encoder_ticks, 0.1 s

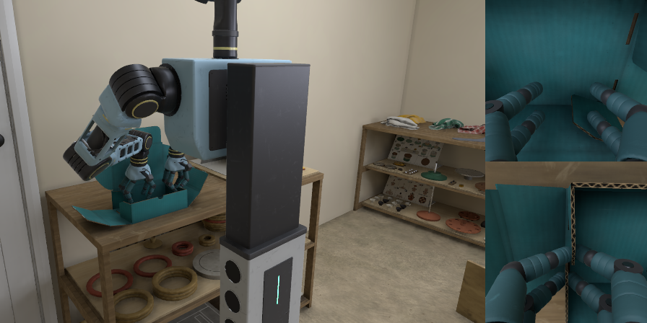R joints 41 27 -63 91 44 -88 -38, 464 -104 54, 7 1 -100, -2 100 1, 0, tips 19 1 122, 19 13 129, -19 6 130, -19 -6 130. L joints 44 16 -67 82 36 -84 -33, 494 42 50, 19 0 -98, 1 100 0, 50, tips 18 33 131, 19 -33 131, -19 -33 131, -19 33 131. Torso joints 767. Base. Camera -687 622 565, 70 -65 -28, -68 -74 2
2512,2352,1337,3084,2554,1050,1615,0,19,1,122,19,13,129,-19,6,130,-19,-6,130,2547,2227,1290,2980,2460,1095,1670,50,18,33,131,19,-33,131,-19,-33,131,-19,33,131,767,0,0,2048

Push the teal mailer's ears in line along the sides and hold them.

2513,2349,1335,3080,2552,1049,1617,0,18,20,105,19,-18,111,-19,-31,102,-19,31,101,2535,2293,1296,3091,2472,1058,1695,50,18,33,131,19,-33,131,-19,-33,131,-19,32,131,767,0,0,2048
